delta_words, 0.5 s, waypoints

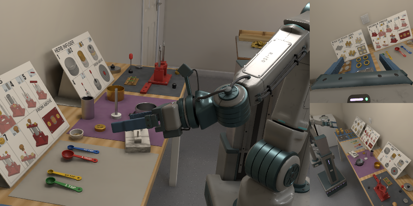R -46 332 673, -94 29 17, 25 27 93, 110. Base. Camera 651, 2 39 92, 100 -4 0

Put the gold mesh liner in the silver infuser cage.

R away 1 B353503477
